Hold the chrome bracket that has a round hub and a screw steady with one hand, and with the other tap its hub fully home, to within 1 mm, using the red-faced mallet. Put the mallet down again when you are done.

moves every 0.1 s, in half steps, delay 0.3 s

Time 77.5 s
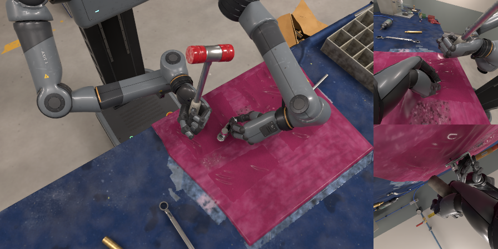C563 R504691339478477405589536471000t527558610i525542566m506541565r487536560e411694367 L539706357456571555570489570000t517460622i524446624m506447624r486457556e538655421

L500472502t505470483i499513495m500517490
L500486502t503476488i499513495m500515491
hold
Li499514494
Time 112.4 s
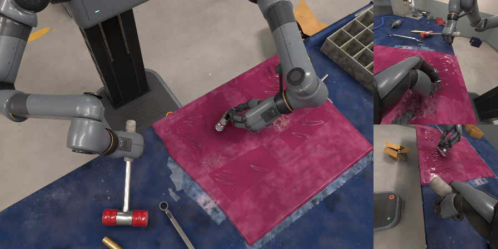C563 R461713341476593528597525500000t521555612i524541567m506539568r488527562e372684365 L539706364449571548560489579000t517460622i524446624m506447623r486457556e556659443

R500502500502500500500t497490502i500497503m500498505r500503510
R500502500t497502500i500496501m500497503r500501507
Rt498509499i499494499m500496502r500499505
Ri499494499m500497503r500498504
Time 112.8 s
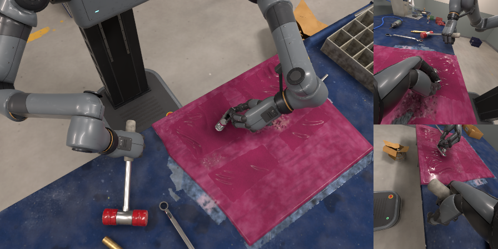C563 R461713341476593526597525499001t520522622i524538574m506540579r488529576e372684365 L539706365449571548560489579000t517460622i524446624m506447623r486457556e556659443

Rt500504499i500495500m500498504r500498504
Ri500498504m500499504r500498503
Rt500501500i500502508m500499505r500498503
Ri500502508m500499505r500499504
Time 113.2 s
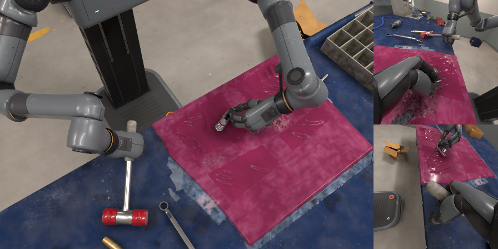C563 R461713341476593527597525500000t518528621i523532574m506536583r488529583e372684365 L539706365449571548560489579000t517460622i524446624m506447623r486457556e556659443

Rt499489502i500499505m500501507r500503508
Rt500506501i500499505m500507511r500508511
Rt500512500i500500505m500508511r499508511
Rt500515499i500501506m500507510r499509511
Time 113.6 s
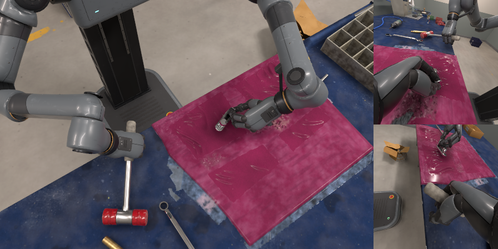C563 R461713341476593527597525500000t518529621i523532582m506535589r489527588e372684365 L539706365449571548560489579000t517460622i524446624m506447623r486457556e556659443

Rt500509499i500501506m500504507r499509509
Rt500507499i500499504m500502505r500507507
Ri500498502m500502505r500504506
Rt500507499i500496501m500502505r500502504
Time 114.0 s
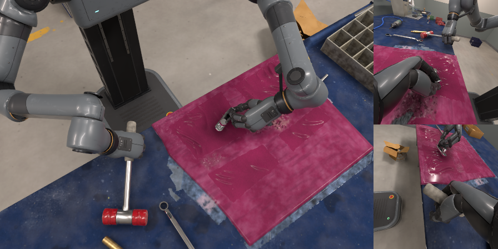C563 R461713341476593527597525500000t517531623i523533587m506542601r488536601e372684365 L539706365449571548560489579000t517460622i524446624m506447623r486457556e556659443

Rt500506500i500495500m500502505r500502504
Rt500506500i499494499m500502505r500502504
Rt501508499m500502505r500502504
Ri499494499m500502504r500503504
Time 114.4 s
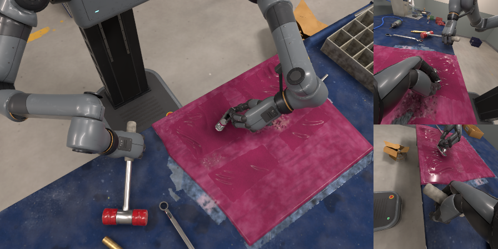C563 R461713341476593527597525500000t516529624i523533588m506545608r488543610e372684365 L539706365449571548560489579000t517460622i524446624m506447623r486457556e556659443

Ri500495500m500502504r500503504
Ri500496501m500502504r500503504
R502500500493500493500i500498502m500503504r500503504
R506500501486498487500i500499503m500503504r500504504
R506500501482496485500i500500505m500503504r500504504
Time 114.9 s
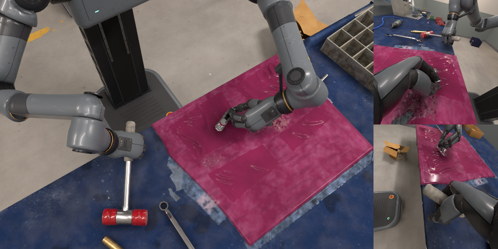C563 R461713341476593527597525500000t515523625i523531588m506548615r487547616e372684365 L539706365449571548560489579000t517460622i524446624m506447623r486457556e556659443

R506500501481496484500i500501505m500503504r500504503
R506502501482498485500i500501506m500503504
R506502501483498483500i500501506m500503503
R506502499483498483500
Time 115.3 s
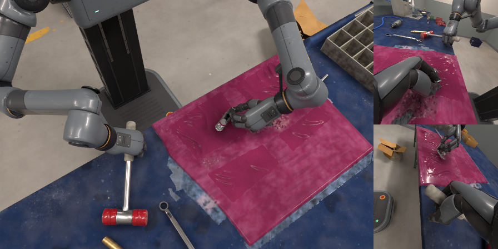C563 R463713341485597517599516499001t516524625i523531588m506552621r487552621e369685368 L539706365449571548560489579000t517460622i524446624m506447623r486457556e556659443

R504502501482498485500
R502500500490498490500i500500504
Ri500499504
hold
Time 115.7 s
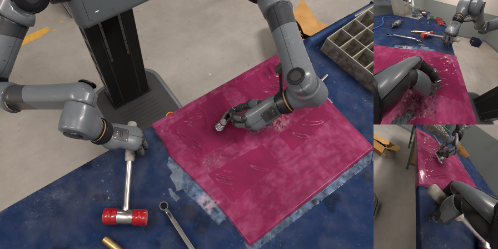C563 R464714340496600505600504499002t516525625i523532589m506555624r487553622e364687373 L539706365449571548560489579000t517460622i524446624m506447623r486457556e556659443

Ri500498503
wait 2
Rt501495498i500501505 Lt504465480
Rt501492498i500504507
Ri500507510
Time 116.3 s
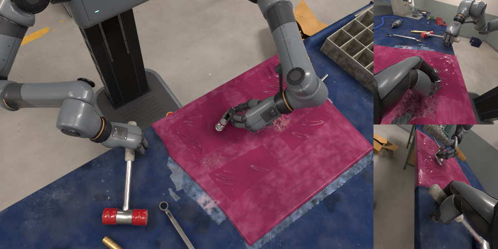C563 R465714340500600500600500500002t516525625i523532589m506555624r487553622e363688375 L539706365449571548560489579000t517460622i524446624m506447623r486457556e556659443

R500500500i501509510
Ri500507508
Rt500499500i500502505
Ri500496501
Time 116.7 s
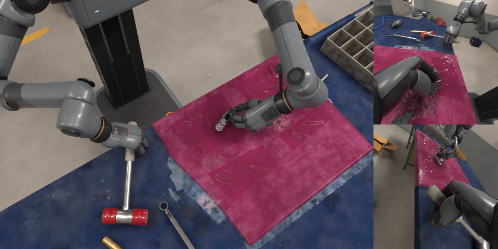C563 R465714340500600500600500500012t517518623i523537597m506555624r487553622e363688375 L539706365449571548560489579000t517459622i524446624m506447623r486457556e556659443

Ri499493499
Ri499493498
Ri499493498
Ri499494499
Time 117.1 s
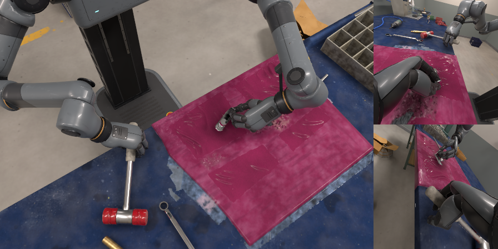C563 R465714341500600500600500500014t517517623i523540604m506555624r487553622e363688375 L539706365449571548560489579000t517459622i524446624m506447623r486457556e556659443

Ri500497501
Ri500504505
Ri500503505
Ri501512509
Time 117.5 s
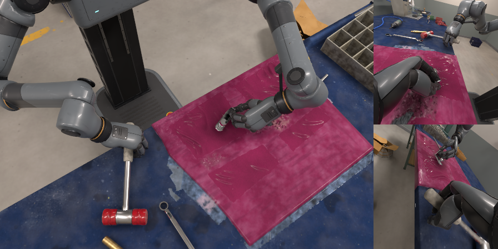C563 R465714341500600500600500500011t517517623i523533603m506555624r487553622e363688375 L539706365449571548560489579000t517459622i524446624m506447623r486457556e556659443

Ri501513509
Ri501513508
Ri501514507
Ri501512505
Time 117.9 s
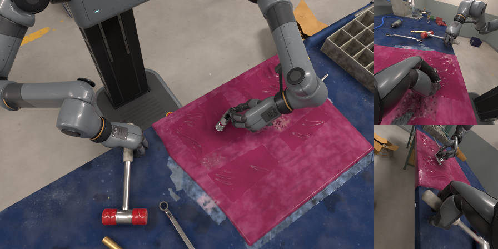C563 R465714341500600500600500500014t517517623i523540612m506555624r487553622e363688375 L539706365449571548560489579000t517459622i524446624m506447623r486457556e556659443

Ri501507504
Ri500498501
Rr500498499
Rt500499501i500496501r500496498
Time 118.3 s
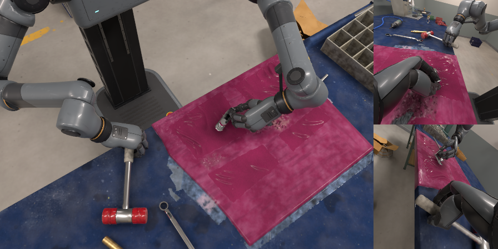C563 R465714341500600500600500500023t517516623i524557620m506555624r487555623e363688375 L539706365449571548560489579000t517459622i524446624m506447623r486457556e556659443

Rt501501501r500495497
Rt502504501i500498501r500495497
Rt501504501i500503502
Rt501503501r500497499
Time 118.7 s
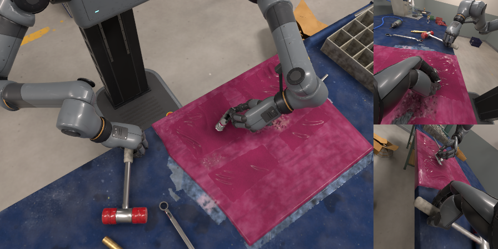C563 R465714341500600500600500500024t516515624i524554622m506555624r487554622e363688375 L539706365449571548560489579000t517459622i524446624m506447623r486457556e556659443

Rt500501500i500501500r500499500
Rt500499499r500501500
Rt500498499i500499499m500502500r500501500
Rt500497499i500502499m500503500r500502500
Rt500497500i500503500m500504500r500503500
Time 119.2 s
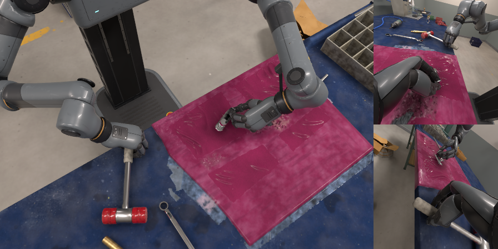C563 R465714340500600500600500500025t517514625i524556624m506555624r487553622e363688375 L539706365449571548560489579000t517459622i524446624m506447623r486457556e556659443

Rt500496499i501508500m500508500r499507500
Rt500495499i502518501m500518500r498517500
Ri502520501m500516500r498521499
Rt500499500i501515501m500514500
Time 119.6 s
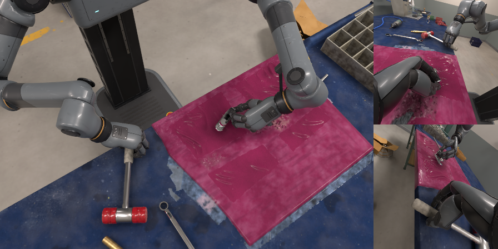C563 R465714340500600500600500500029t517512624i524556623m506558624r487555622e363688375 L539706365449571548560489579000t517459622i524446624m506447623r486457556e556659443

Rt500503500i501508501m500507500r499510499
Rt500505500
Rt500506500
hold
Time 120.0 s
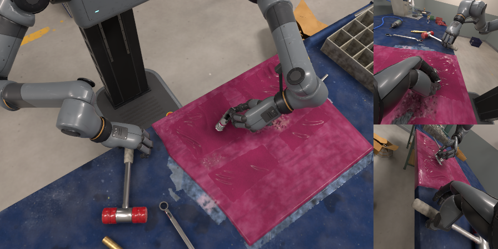C563 R465714341500600500600500500053t517508623i526577624m506576624r485577621e363688375 L539706365449571548560489579000t517459622i524446624m506447623r486457556e556659443

hold
R496498499
R492492499
R492472499
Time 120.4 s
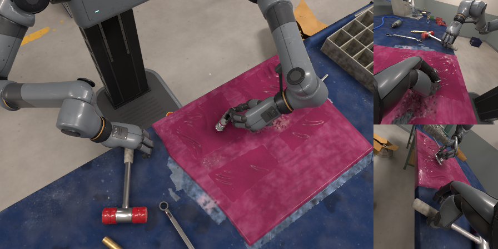C563 R465714341500600500600500500049t517513623i526579625m506579624r485579621e363688375 L539706365449571548560489579000t517459622i524446624m506447623r486457556e556659443

R492448499
R481434490
R467434480
R453434469
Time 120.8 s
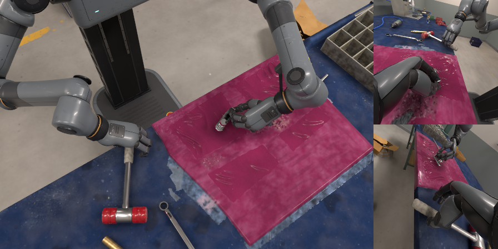C563 R463709340500600500600500500048t517514623i526579625m506579624r485579621e362687374 L539706365449571548560489579000t517459622i524446624m506447623r486457556e556659443

R444438463
R437446458e484480501
R433454455500500502500e485484503
R429458452
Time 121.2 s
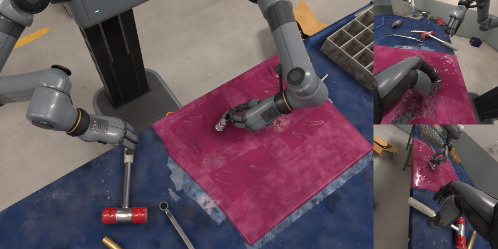C563 R456696336500600500600500500048t517514623i526579625m506579624r484579621e359681372 L539706365449571548560489579000t517459622i524446624m506447623r486457556e556659443

R433462455
R460476472
R488494490
hold
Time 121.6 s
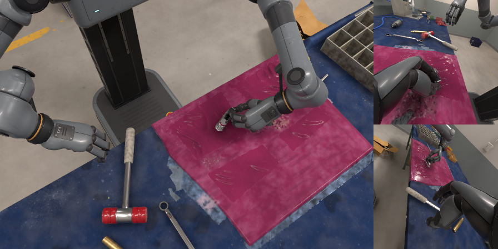C563 R440684326500600500600500500048t517514623i526579625m506579624r484579621e355677373 L539706365449571548560489579000t517459622i524446624m506447623r486457556e556659443

hold
R500500500
hold
hold
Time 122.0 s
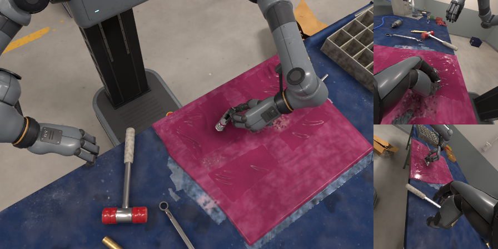C563 R436682323500600500600500500048t517514623i526579625m506579624r484579621e355676372 L539706365449571548560489579000t517459622i524446624m506447623r486457556e556659443

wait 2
R500500500 L493498495494494489500
L486492489484488477500
L482494489481486472500
L480500486483484472500
L479504484483484472500e519482542
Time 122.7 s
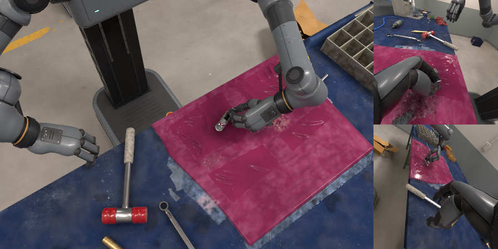C563 R436682323500600500600500500048t517514623i526579625m506579624r484579621e354676372 L539706364451574546558489581000t516460622i524447624m506448623r486457556e557659445

L477508484483484472500e516480535
L473510483485484473500t508465480i499510496m500520486e511482526
L473508483485484471500e509480520
L472508485485484471500
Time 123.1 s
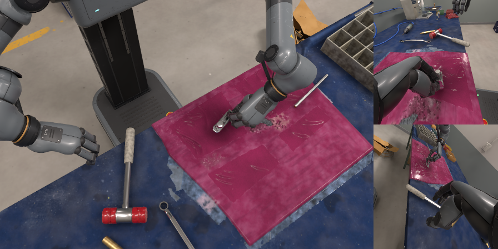C563 R437682324500600500600500500048t517514623i526579625m506579624r484579621e355676372 L537704361463588529546490588000t514459621i524447623m506449623r486457556e562655456

R500500500 L480502486485484469500t509474485i499516492m500516491
L482500489487484469500i499516493
L480502486489484472500i499517491
L479504484491484470500t509473485i499517492
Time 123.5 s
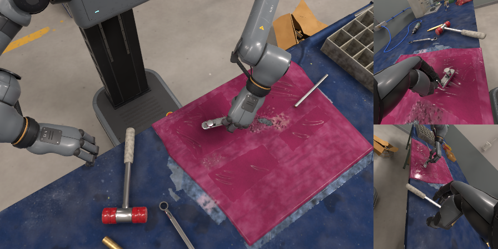C563 R436682323500600500600500499048t517514623i526579625m506579624r484579621e354676373 L533706357481597515532492594000t512453619i524447624m506449623r486457556e564651461

L477506484492484468500m500519489
L475506483492484468500
L473508483494484468500
L473512481496484469500
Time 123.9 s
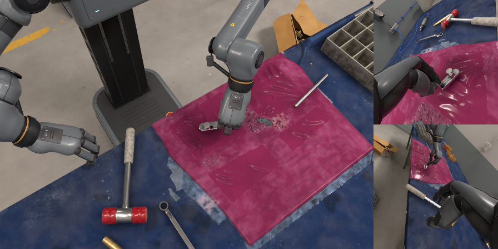C563 R437682324500600500600500500048t517514623i526579625m506579624r484579621e354676372 L530706354502600506518493598000t512453619i524449623m506447625r486457556e564649459

L475514479496482467500
R501502496 L477518480498482467500m500521487
L476526477500482465500
L478528478503482464500t513476487i499509495
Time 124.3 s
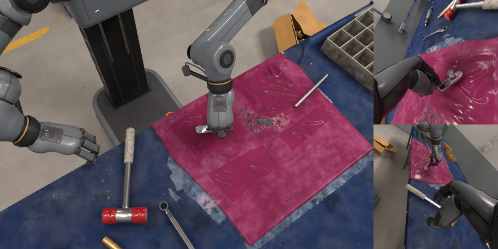C563 R436682324500600500600500500048t517514623i526579625m506579624r484579621e354676372 L527705350525597503505496600000t510452619i524452622m506446626r486457556e561652452

L479526480503482464500
L481518480503482464500e446504431
R500498502 L479516480503482464500e439502432
L482512478503482464500
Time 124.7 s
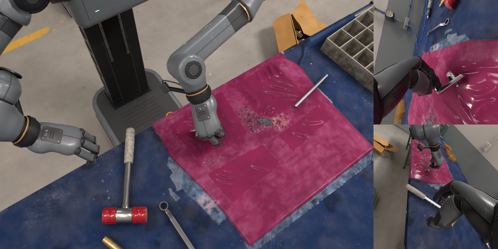C563 R436682323500600500600500500048t517514623i526579625m506579624r484579621e354676372 L523707345545589507490497599000t508448617i523463617m506443627r486457556e554654438

L482510478504484468500t510478487i500498502
L488506486503490482500i500499501m500524486
hold
L504500503500500498500t510477487
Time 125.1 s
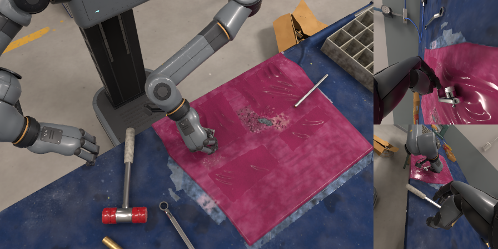C563 R436682323500600500600500500048t517514623i526579625m506579624r484579621e354676372 L520710341562577515478499597000t511448618i523465615m506443627r486457556e541656424

L502500502
Li500501500
Lt510479488i500500501m500523487r500500499
L500500500t509486492i500496502m500519490r500499498
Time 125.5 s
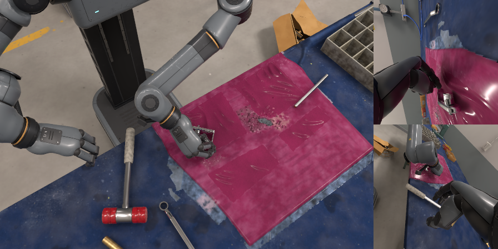C563 R436682323500600500600500500048t517514623i526579625m506579624r484579621e355676372 L518710339570569521471500596000t511448618i523464616m506443627r486457556e536656420

Lt508493496i501493503m500515493
R502500502 Lt507500499i501490503m500511495r500499498
L502502500t506508502i501487505m500507498r500499498
L502502500t505509502i501487505m500506498r500500501
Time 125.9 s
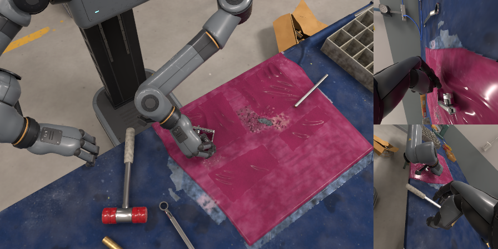C563 R436682323500600500600500500048t517514623i526579625m506579624r484579621e354676372 L518710339570568521472500596000t511448618i523463618m506443627r486457556e536656420

Li501487506m500505498r500501503
Lr500502505
Lt504507503
L500486498t502509503i501485507m500503499r500501503
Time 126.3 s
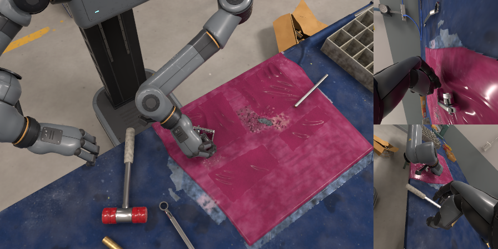C563 R436682323500600500600500500048t517514623i526579625m506579624r484579621e354676372 L519711339570568521472500596000t512451618i523461617m506444627r486456554e536656420

L499462494t500515503i502479507m500496499r500501504
L503442496500500502500t499522503i502473507m500487501r500501506
L509430504499502504500t499522503i502479504m500484501r500500506e521460508
L518440511501510508500t503514501i501487501m500490499r500500505e536464523
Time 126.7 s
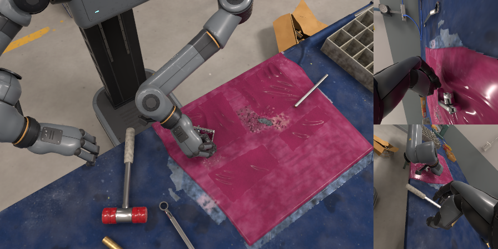C563 R436682323500600500600500500048t517514623i526579625m506579624r484579621e354676372 L519710339570568521472500596000t512452618i523460617m506444627r487458559e536656420

L531470518503518517500t504506501m500497498
L540492524506522521500m500501498r500501501
L542498524506524523500t502500501
L540498524504524525500t501499501
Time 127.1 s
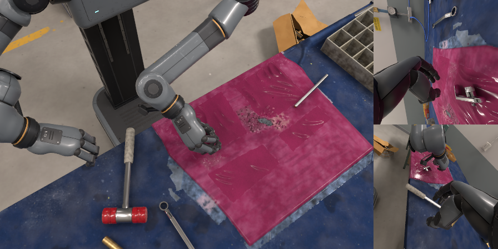C563 R436682323500600500600500500048t517514623i526579625m506579624r484579621e354676372 L520697339569570519474499597022t511472621i525436624m506431628r487459565e541649423

L540496524504524525500i500501500
L540498524504524523500
L540498524504524523500
L540498524506524523500m500501500
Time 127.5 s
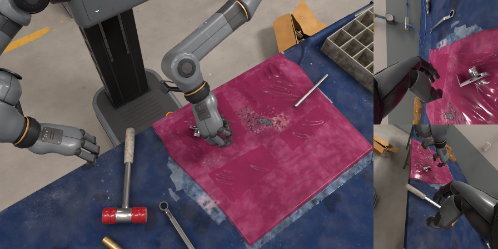C563 R437682323500600500600500500048t517514623i526579625m506579624r484579621e354676373 L529696344557581510494492600028t516475622i526431624m506431625r487460567e554648437

L540498524506524523500e524478559
L542500524504524525500t501499501i500500501m500501499e520478557
L543498522504524525500e515486552
L543498522506524523500
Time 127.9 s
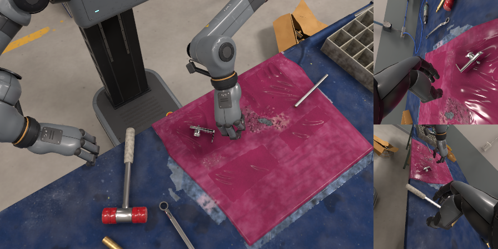C563 R436682323500600500600500500048t517514623i526579625m506579624r484579621e354676373 L537695349543590503515490598026t516475623i525432624m506431625r487460567e562646452

L543498522506524523500
L541498522504524525500
L543498522504524525500
L542500524506524523500
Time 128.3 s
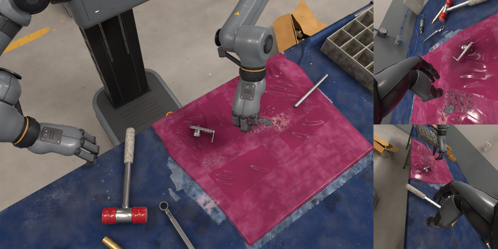C563 R436682323500600500600500500048t517514623i526579625m506579624r484579621e355676372 L546695354526596499535491593025t517474624i525432625m506432624r487460567e565642463

L541500522506524523500
L530500516503520519500
L513500508
L502498502502502502500
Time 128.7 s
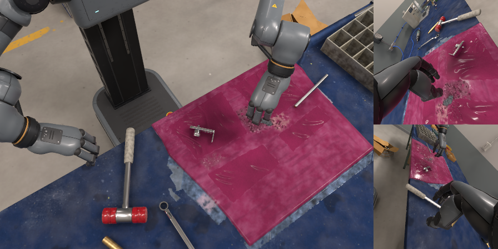C563 R436682323500600500600500500048t517514623i526579625m506579624r484579621e354676372 L555695359508600499553496585025t517474624i525432625m506432624r487460567e566642468

hold
hold
hold
hold
